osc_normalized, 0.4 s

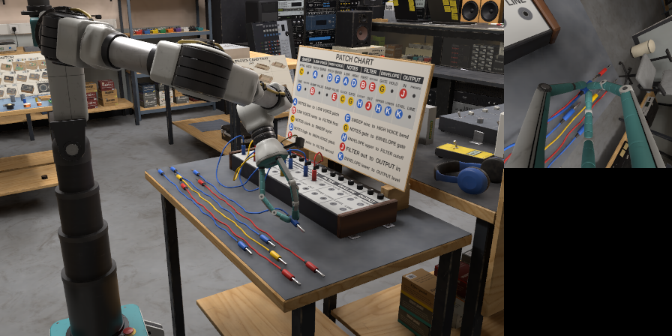R 481 -445 82, 8 -62 -78, -83 -48 29, 6, tips 0 -10 199, 4 2 197, -11 8 199. Base. Camera -19 -1448 607, 34 88 -34, 93 -37 -2

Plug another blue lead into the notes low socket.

[0.032, 0.299, 0.394, 0.404, -0.088, -0.165, 1.00, 0.000, 0.000, 0.000, 0.000, 0.000, 0.000, 0.000, 0.000, 0.000, 0.000, 0.000, 0.000]
